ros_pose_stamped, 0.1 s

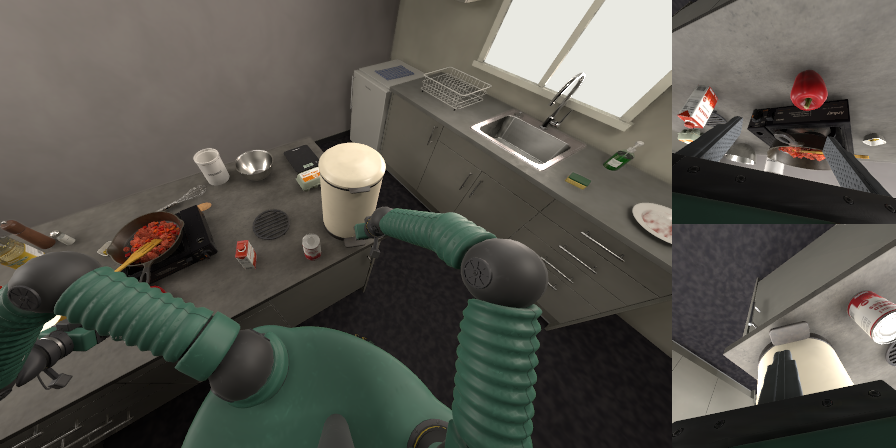R 559 108 1093, 34 22 -92, -53 85 0, 0. L 13 697 1111, 66 26 -70, -37 93 -1, 110. Base. Head 23 54. Camera 99 33 1807, 53 22 -81, 39 -92 0
right_pose: {position: {x: 0.5588, y: 0.1077, z: 1.0928}, orientation: {x: -0.270, y: 0.941, z: 0.058, w: 0.195}}
right_gripper: {position: 0.0000}
left_pose: {position: {x: 0.0130, y: 0.6970, z: 1.1113}, orientation: {x: -0.175, y: 0.906, z: 0.070, w: 0.378}}
left_gripper: {position: 0.1100}
base: {forward: 0.0000, left: 0.0000, turn_left: 0.000}
head: {pan: 0.400, tilt: 0.950}

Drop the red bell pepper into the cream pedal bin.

right_pose: {position: {x: 0.5744, y: 0.1283, z: 1.0611}, orientation: {x: -0.269, y: 0.941, z: 0.058, w: 0.199}}
left_pose: {position: {x: -0.0134, y: 0.7215, z: 1.0743}, orientation: {x: -0.178, y: 0.903, z: 0.074, w: 0.383}}
